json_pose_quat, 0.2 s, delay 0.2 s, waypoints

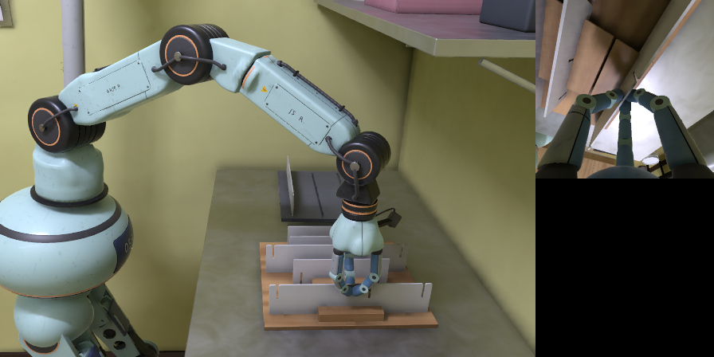R 563 -308 72, 1 0 -100, 0 -100 0, 2, tips 0 -11 147, 7 5 146, -6 4 146. Base. Camera 369 -1043 596, 5 92 -39, 100 -4 2
{"arm": {"position": [0.563, -0.308, 0.072], "rotation": [0.001, 1.000, 0.000, 0.003], "gripper": 0.002, "thumb": [0.000, -0.011, 0.147], "index": [0.007, 0.005, 0.146], "middle": [-0.006, 0.004, 0.146]}, "base": [0.000, 0.000, 0.000]}

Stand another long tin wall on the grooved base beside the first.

{"arm": {"position": [0.563, -0.308, 0.087], "rotation": [0.000, 1.000, -0.002, 0.001], "gripper": 0.039, "thumb": [0.000, 0.019, 0.124], "index": [-0.027, -0.015, 0.111], "middle": [0.028, -0.017, 0.111]}}
